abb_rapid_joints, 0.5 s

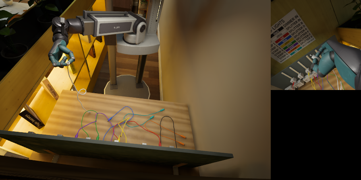R joints 54 104 41 67 -67 12, 561 -349 463, 67 68 -31, 71 -70 -1, 0, tips 19 37 104, 19 58 104, 7 32 70, -8 28 64, -17 31 56. Torso joints 705. Base. Camera 1011 -160 899, -57 15 -81, 12 99 9
MoveAbsJ [54.1,104.1,41.3,66.9,-67.0,11.8], vmax, fine, tool0;
g_MoveTo 0.0;
Set_thumb [18.5,37.3,103.8];
Set_index [18.9,57.8,103.6];
Set_middle [6.7,32.5,69.5];
Set_ring [-7.5,28.3,63.7];
Set_little [-16.8,30.8,56.1];
Set_torso [705.0];
Set_base [0.0,0.0,0.0];

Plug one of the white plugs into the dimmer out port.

MoveAbsJ [55.3,113.6,46.4,70.0,-67.9,23.6], vmax, fine, tool0;
g_MoveTo 0.3;
Set_thumb [20.1,54.2,90.5];
Set_index [22.7,41.4,91.4];
Set_middle [6.6,32.7,69.1];
Set_ring [-7.8,28.5,62.4];
Set_little [-16.6,31.0,57.5];
